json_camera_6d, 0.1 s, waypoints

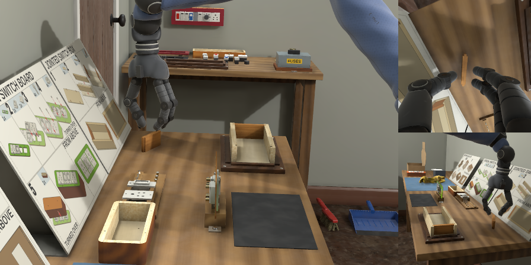R -128 -31 1752, 3 97 23, 90 7 -43, 33, tips 0 -28 177, 15 27 178, -15 27 178. Base. Camera 503, 3 -97 -26
{"arm": {"position": [-0.128, -0.031, 1.752], "rotation": [0.440, -0.219, 0.871, 0.897, 0.075, -0.435], "gripper": 0.033, "thumb": [0.000, -0.028, 0.177], "index": [0.015, 0.027, 0.178], "middle": [-0.015, 0.027, 0.178]}, "base": [0.000, 0.000, 0.000]}

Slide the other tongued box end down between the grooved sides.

{"arm": {"position": [-0.127, -0.008, 1.760], "rotation": [0.441, -0.219, 0.871, 0.897, 0.075, -0.435], "gripper": 0.022, "thumb": [0.000, -0.022, 0.177], "index": [0.015, 0.021, 0.178], "middle": [-0.015, 0.022, 0.178]}, "base": [0.000, 0.000, 0.000]}
